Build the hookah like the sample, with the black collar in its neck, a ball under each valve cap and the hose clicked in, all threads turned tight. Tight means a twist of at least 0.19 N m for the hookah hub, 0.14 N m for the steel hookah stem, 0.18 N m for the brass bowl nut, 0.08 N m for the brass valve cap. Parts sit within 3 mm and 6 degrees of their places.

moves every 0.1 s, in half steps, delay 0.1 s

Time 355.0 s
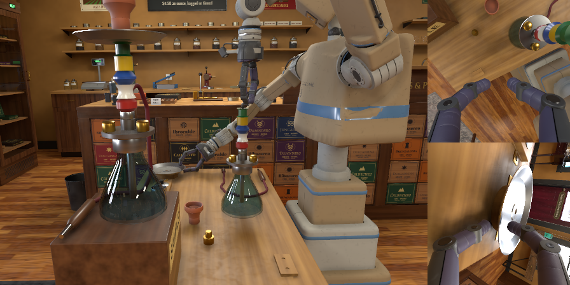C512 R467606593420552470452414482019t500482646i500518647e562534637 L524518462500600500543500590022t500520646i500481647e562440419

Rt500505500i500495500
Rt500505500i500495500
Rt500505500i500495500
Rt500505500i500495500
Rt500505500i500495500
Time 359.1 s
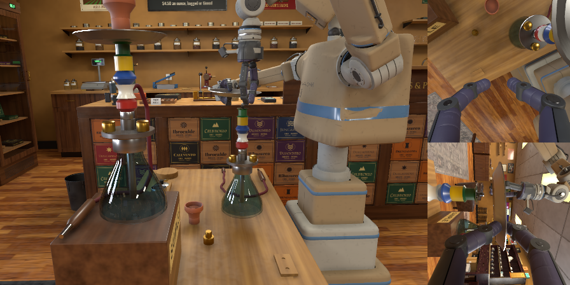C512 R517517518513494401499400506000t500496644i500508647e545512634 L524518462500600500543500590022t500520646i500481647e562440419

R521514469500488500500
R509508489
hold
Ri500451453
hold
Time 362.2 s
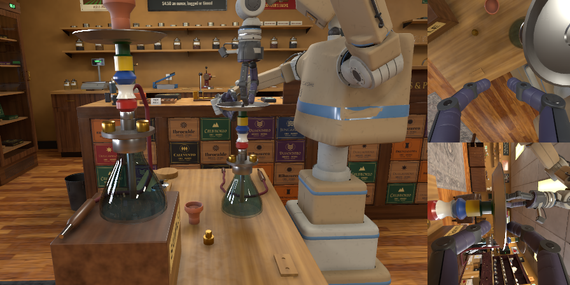C512 R519528515518489402493401510025t500479645i500521646e542518629 L524518462500600500543500590022t500520646i500481647e562440419

Ri500499500
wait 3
R499502527502500506500t500488500i500512500 L495514491500482500500t500509500i500491500
R494508552506502516500t500479500i500521500 L487532482502460499500
R497524552511502541500 L479552476503438497500
R504542533516500565500 L474564470503426497500
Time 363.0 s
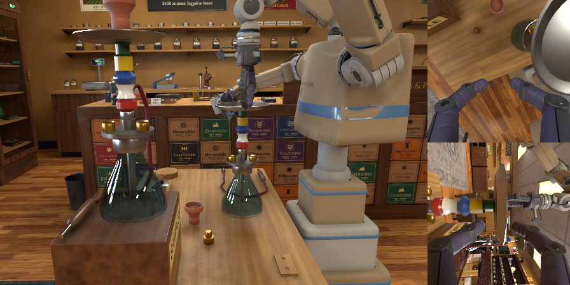C512 R518530521517494402501400507053t500464646i500534647e545515634 L522523459501600501526499597037t500527646i500474647e558444416

R510562512522500578500 L470572468502418499500
R514574498525500581500 L471576469499416498500
R518584487526498583500 L471582475499414498500
R520588480525498581500e483490486 L472580479497414500500e461552494
R522594473525496581500e479502478 L470582481497414500500e462552498
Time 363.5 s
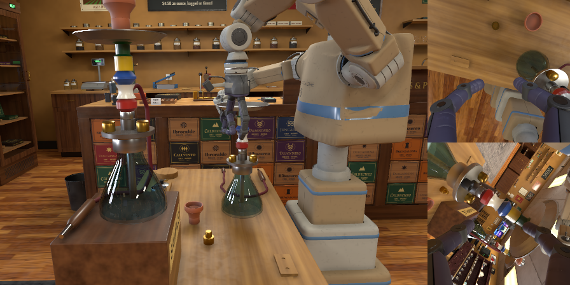C512 R520547523513521403559420491067t500458646i500542646e545509635 L515541453502600502460499592040t500529646i500472647e549455412

R524600469525496581500e478518471 L470582483497414500500e462556501
R524600466525496581500 L470584486498414501500e463560503
R522592468524496574500 L471584488497414500500
R519570473518496558500 L472584489497412500500
R516548481514496541500 L472582489497414503500
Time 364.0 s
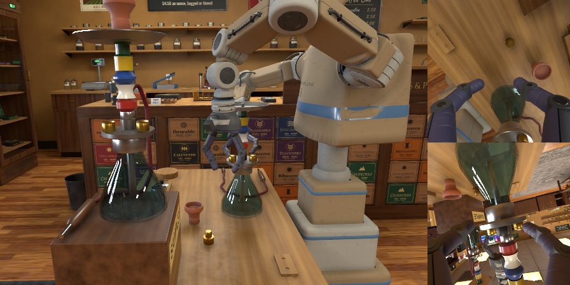C512 R525575515492544411598486484067t500458646i500542646e540517626 L506566448503600502405502531040t500529646i500472647e538473412

R509526489508498522500 L474584491497414503500
L475580492497416503500
L475576492497418503500
L476570494498424504500
L483554496500440503500
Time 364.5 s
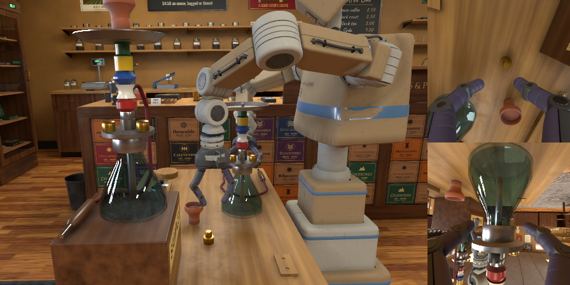C512 R526580513487547413599500485067t500458646i500542646e539520624 L499585446502600500407501463040t500529646i500472647e533487415

L489536496500458503500
L496518498498478501500
hold
hold
hold
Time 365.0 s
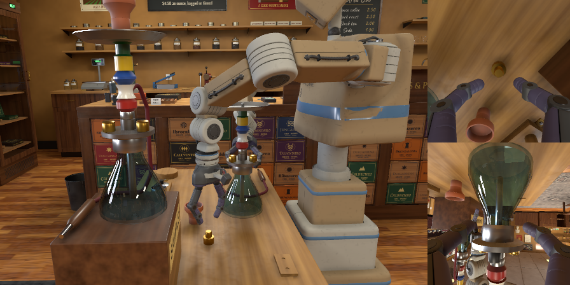C512 R526580513487547413599500485067t500458646i500542646e540520624 L496595445501600499424500435040t500529646i500472647e532495417

hold
R498504476 L503520500501500502500
R494512453 L501544502
R492516438 L502558499e493536519
R492514441 L502554499
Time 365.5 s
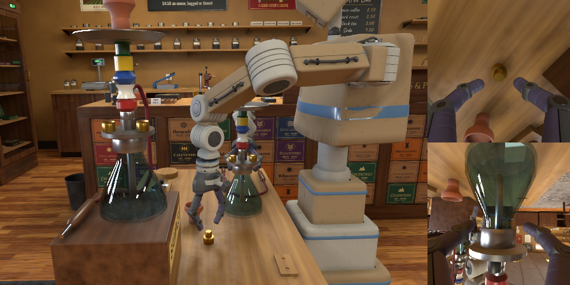C512 R525582505487547413599500485067t500458646i500542646e536523617 L496602445500600500424500435040t500529646i500472647e531500418

R496512449 L503544500
R498508460 L503530500
R499502477 L503514500
R501500492 L503504500
hold
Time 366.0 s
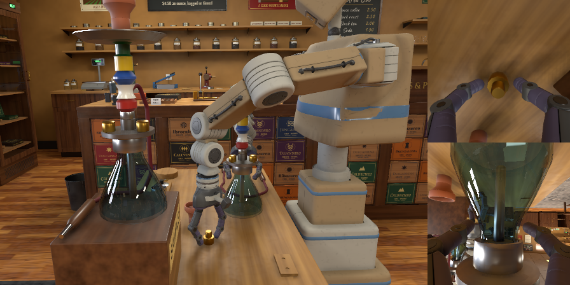C512 R524584496487547413599500485067t500458646i500542646e534527609 L496610445500600500424500435040t500529646i500472647e531505420

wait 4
R503498503
hold
hold
hold
Rt500512500i500488500 Lt500489500i500512500
Rt500504500i500495500
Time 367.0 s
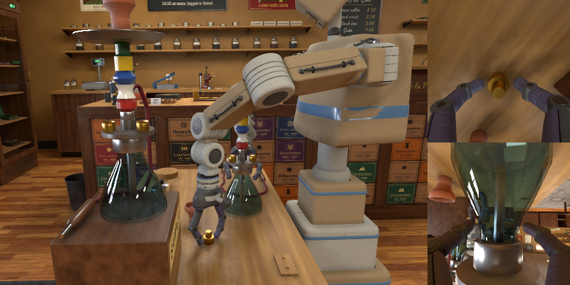C512 R524585497487547413599500485066t500458646i500542646e534527609 L496610445500600500424500435040t500528646i500472647e531505420

Rt500511499i500483498 Lt500488500i500513500
Rt500504499i500495499 Lt500498499i500506498
Rt500513497i500482496 Lt500489495i500518492
Rt500521494i500471491 Lt500481491i500530485
Rt500524493i500466489 Lt500478490i500531484
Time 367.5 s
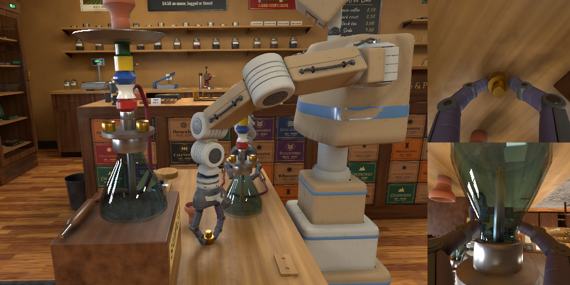C512 R524585497487547413599500485051t500466646i500534646e534527609 L496610445500600500424500435024t500521646i500480647e531505420

Rt500524493i500465488 L501496502t500477490i500532484
R501500502i500465489 L501480502500496500500
R501502502 L503452503500490500500
R503504500 L504418505500476500500
R503504500501500502500 L506390510500456500500
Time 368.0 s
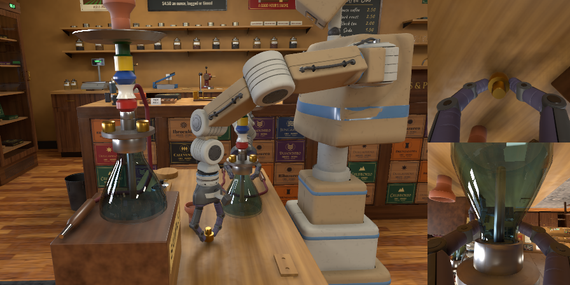C512 R524585497487546412599500485050t500467645i500534646e534527609 L496604446500600500427500431023t500520645i500481646e531500418

L510374515500444500500
L511364519502440499500e510426494
L512364524500440497500e510412505
L514366525500440497500e513402518
L516366528499440498500e521396524
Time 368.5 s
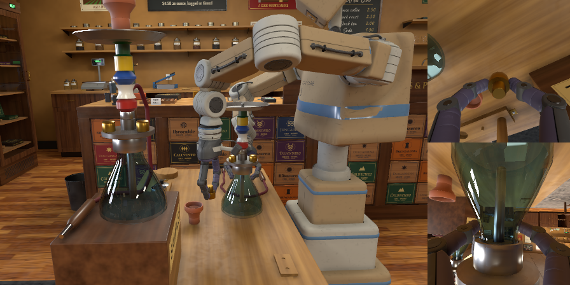C512 R524585497486546412599500485050t500467645i500534646e534527609 L498572450499600500468500405023t500520645i500481646e534479415

L519362531500440500500e527394532
L520366536502440499500e534400537
Re496496495 L524370540502438499500e538406544
L527372548502436499500e541410549
L534376555502434499500e545418556
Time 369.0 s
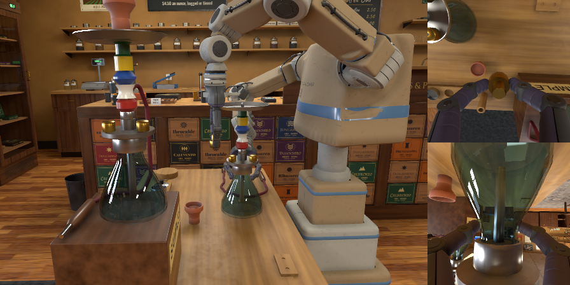C512 R524585497486546412599500485050t500467645i500534646e534526608 L503539459499600500522501402023t500520645i500481646e544454423

L540390568502434499500e545430562
L549406585502432499500e540442568
L556432594500434500500e530458569
L560458598500438497500e516478565
L555476590500448497500e511488559
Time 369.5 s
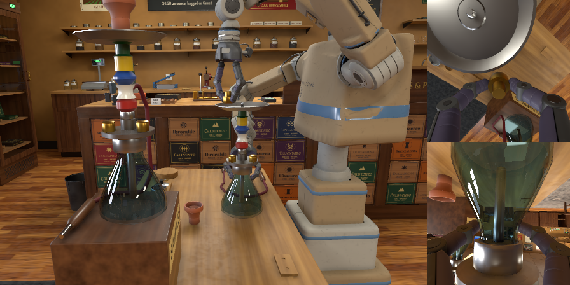C512 R524585497486546412599500485050t500467645i500534646e534526608 L514516479499600500572501431023t500520645i500481646e554440439

L541488570502462499500e506492544
L526494543502476499500e502498527
L513496518
L504498502
hold
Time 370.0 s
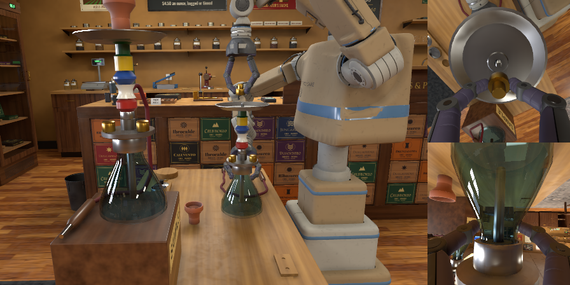C512 R524585497486546412599500485050t500467645i500534646e534526608 L521514492500600500587500451023t500520645i500481646e555439446

hold
hold
hold
L503498497
hold
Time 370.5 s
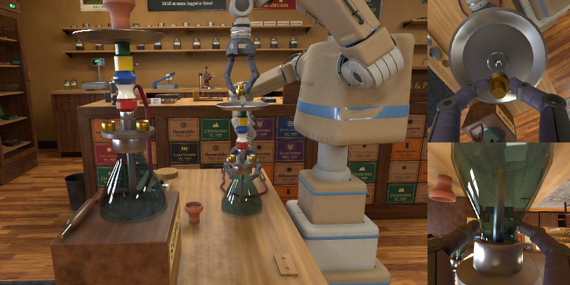C512 R524585497486546412599500485050t500467645i500534646e534526608 L521514492500600500587500451023t500520645i500481646e555439445

hold
hold
L508506509
L514512520500498500500
L516514518
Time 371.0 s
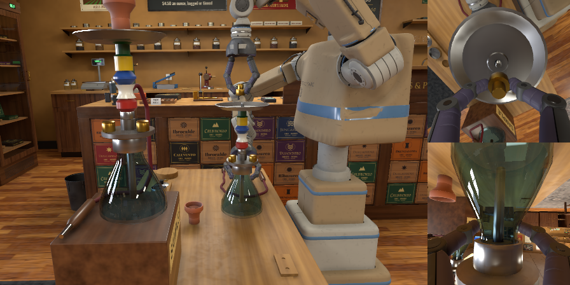C512 R524585497486546412599500485050t500467645i500534646e534526608 L522515493500600500587500451023t500520645i500481646e554440446

L509510511
L505512503
L503516500
L503518497
L502514499
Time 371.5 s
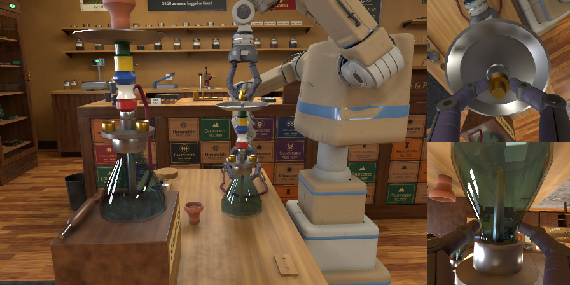C512 R524585497486546412599500485050t500467645i500534646e534526608 L523519495500600500587500451023t500520645i500481646e551442446

L503512497
L502510499
hold
hold
hold
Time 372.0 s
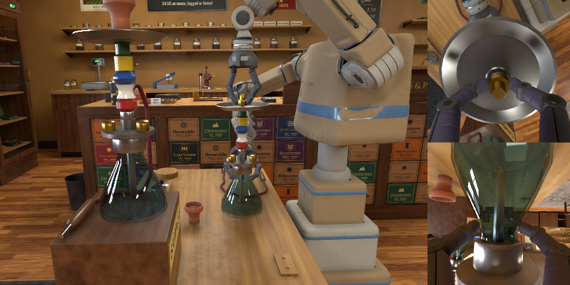C512 R524585497486546412599500485050t500467645i500534646e534526608 L523522495500600500587500451023t500520645i500481646e550443446

L503500500501528502500
L503500500500558500500
L502500499498586501500e514488507
L503500500500606500500
L503500500500614500500e518484506
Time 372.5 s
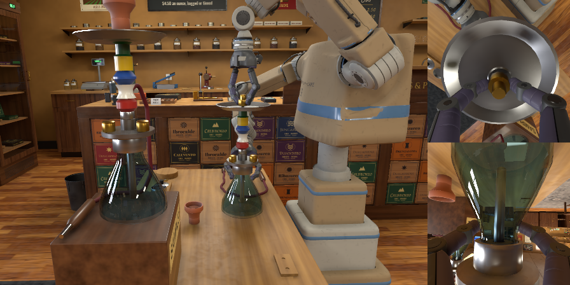C512 R524585497487546412599500485050t500467645i500534646e534526608 L524522495500600500557500418023t500520645i500481646e553441446

L503500500500614500500
L503500500500616500500
L503500500500618500500e519488507
L504500499500616500500
L506500500500616500500
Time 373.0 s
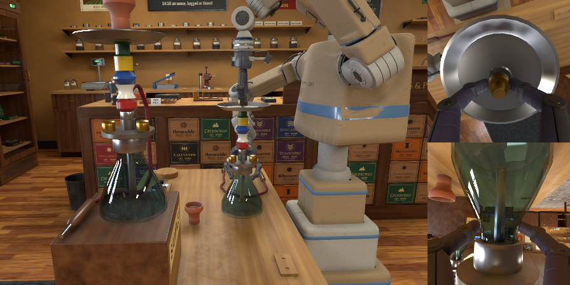C512 R524585496486546412599500485050t500467645i500534646e534526608 L524522495500600500459500409023t500520645i500481646e558437448

L504500499500614500500
L504500499500616500500
L504500499500616500500e498500501
L506500498500616500500
L506500498500618500500e494504500
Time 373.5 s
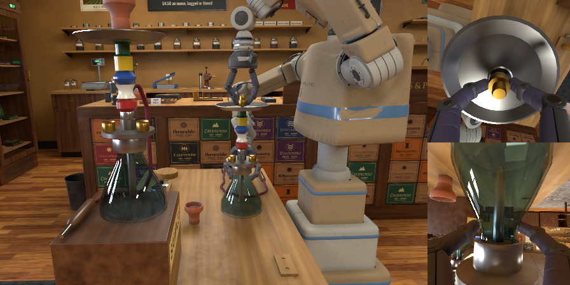C512 R523585497486546412599500484050t500467645i500533646e534526608 L523522495500600500403500477023t500520645i500481646e560435449

L506500498500616500500e493506501
L505500496500616500500
L505500496498614501500e495504504
L505500496498614501500
L503500497499616498500e493504504
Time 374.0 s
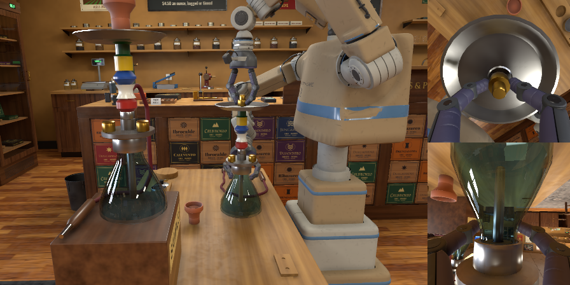C512 R523585497486546412599500484050t500467645i500533646e534526609 L523522495499600500438499579023t500520645i500481646e560436449

L505500496499618498500e493504504
R506504498 L505500496500616500500
L503500495500614500500e497504503
L505500496500616500500
L503500497500616500500e493504504
